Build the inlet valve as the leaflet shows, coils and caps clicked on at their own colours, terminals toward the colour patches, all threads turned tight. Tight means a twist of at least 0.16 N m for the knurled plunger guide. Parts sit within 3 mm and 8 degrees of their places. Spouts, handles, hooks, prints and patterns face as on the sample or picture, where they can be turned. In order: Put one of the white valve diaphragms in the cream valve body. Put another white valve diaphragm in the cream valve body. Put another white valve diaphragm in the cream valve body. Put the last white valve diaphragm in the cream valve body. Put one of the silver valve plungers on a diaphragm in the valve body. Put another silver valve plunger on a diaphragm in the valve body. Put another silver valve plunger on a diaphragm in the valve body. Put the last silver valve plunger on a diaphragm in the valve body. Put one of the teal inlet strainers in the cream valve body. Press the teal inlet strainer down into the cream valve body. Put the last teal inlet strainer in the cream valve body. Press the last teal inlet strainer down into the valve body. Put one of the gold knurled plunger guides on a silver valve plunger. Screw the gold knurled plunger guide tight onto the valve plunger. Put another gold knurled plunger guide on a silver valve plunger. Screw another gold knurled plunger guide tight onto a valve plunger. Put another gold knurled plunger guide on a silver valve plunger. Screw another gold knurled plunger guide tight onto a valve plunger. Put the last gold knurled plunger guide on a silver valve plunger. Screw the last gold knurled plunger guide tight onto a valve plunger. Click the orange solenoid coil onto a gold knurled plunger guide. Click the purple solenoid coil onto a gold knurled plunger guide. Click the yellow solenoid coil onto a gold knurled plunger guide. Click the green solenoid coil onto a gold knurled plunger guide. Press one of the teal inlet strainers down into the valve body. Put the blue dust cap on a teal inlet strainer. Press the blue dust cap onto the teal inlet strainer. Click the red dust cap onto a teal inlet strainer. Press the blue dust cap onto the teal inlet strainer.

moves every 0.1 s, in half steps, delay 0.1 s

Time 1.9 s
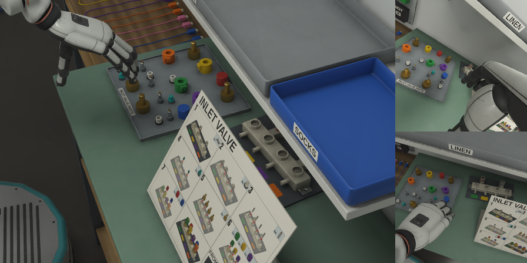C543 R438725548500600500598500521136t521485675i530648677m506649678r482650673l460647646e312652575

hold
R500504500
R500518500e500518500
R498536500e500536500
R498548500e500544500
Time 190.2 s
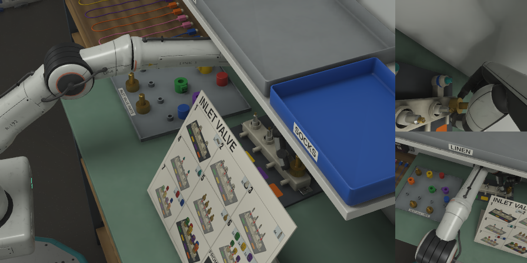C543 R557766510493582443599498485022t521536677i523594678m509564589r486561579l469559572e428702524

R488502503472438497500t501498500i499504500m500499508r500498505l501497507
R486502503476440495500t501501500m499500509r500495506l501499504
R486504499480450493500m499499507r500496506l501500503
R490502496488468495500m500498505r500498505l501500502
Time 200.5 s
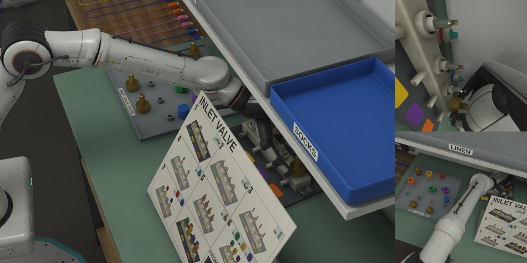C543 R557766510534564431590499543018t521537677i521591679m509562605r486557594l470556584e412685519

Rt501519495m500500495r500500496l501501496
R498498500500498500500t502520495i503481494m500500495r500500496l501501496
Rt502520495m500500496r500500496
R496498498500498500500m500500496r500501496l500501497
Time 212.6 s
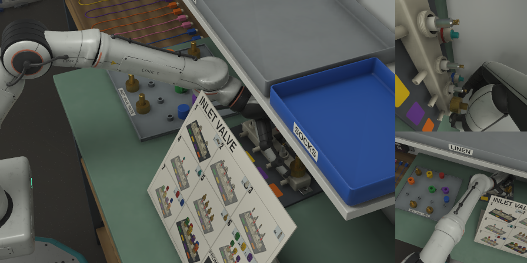C543 R556767510534564431590499543022t521536677i522598678m509562605r486557593l469555584e412685518

Rt500499500i500494500
Rt500501500i499498500
Rt501509498i501492498m500500499r500500498l501500499
Rt501516496i502486496m500499495r500500496l501501496
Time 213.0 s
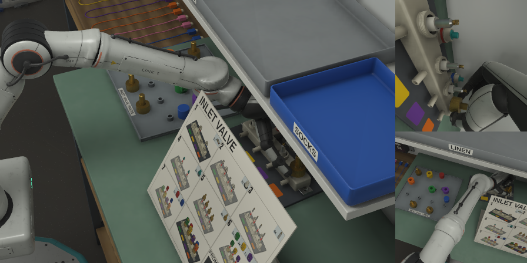C543 R556767510534564431590499543018t521538677i521593679m509562605r486557594l469555584e412685518

Rt502520494i503481494r500500496
Rm500500495r500500496l501501496
R498498500500498500500t501520495i502481494m500500495r500500496l501501497
Ri503481494r500501496l501501497
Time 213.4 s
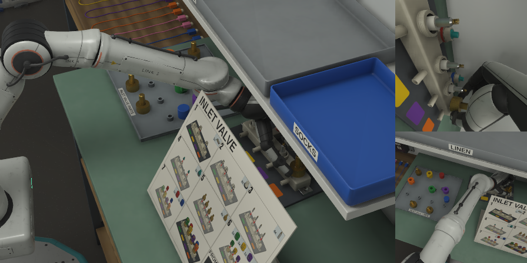C543 R557767510534564431590499543015t522540676i522591678m509562599r486557588l470557580e412685518

R498496500502498500500m500500496r500501496l500501497
R500496498506508502500m500500496r500501496l500501497
R504494498512526503500m500500496r500501496l500501497
R508494498518544505500m500501496r500501497l500501497
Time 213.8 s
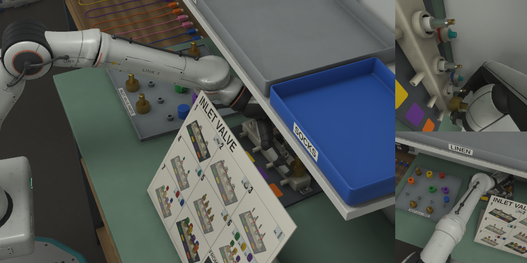C543 R557767510530566431592499539015t521540677i522591678m510562593r486558583l470558575e412685518

R510492496524558505500r499501497
R510492496528564503500t502520495i502482495m500502498r499502498l500501498
R508492494528562499500
R506494492526556495500
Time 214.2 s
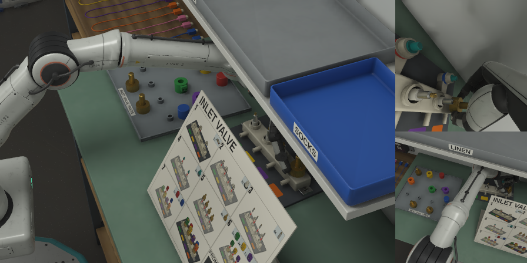C543 R557767510499580440600498496016t520540677i522591678m510564590r486560580l469560572e423696522

R506494492524554495500
R504494492520550493500
R502496494514538493500
R500496496506520496500t505521495r500502499
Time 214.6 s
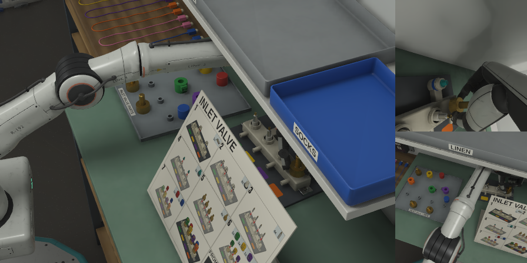C543 R557766510483590459591498458016t519540677i522591678m510564589r486560580l469560572e434711524

hold
hold
R498498498498500500500t504518495i502484495
R498498500498498500500t502508498i501493498
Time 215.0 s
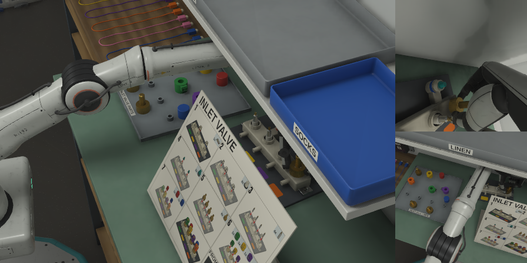C543 R557766510482590461588497453016t520540677i522591678m510564589r486561579l469560572e436716524

R498498502492484504500t500499500i500501500
R496500504486466507500t500499500
R494500504480454505500t499499500i500501500
R492500504476448503500t499498500i500502500
